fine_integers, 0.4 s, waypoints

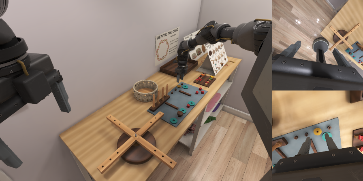R 342 -761 888, 0 0 -100, -52 -85 0, 49. L 587 236 1352, 0 0 -100, 0 -100 0, 110. Camera 367 357 1552, 25 -78 -58, -96 -28 -5
34160,-76120,88821,30215,-8479,25,4851,58681,23589,135204,-31415,-6,-1,11000

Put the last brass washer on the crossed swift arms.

34251,-76093,83252,30015,-9159,4,4851,58745,23581,135171,-31417,2,10,11000
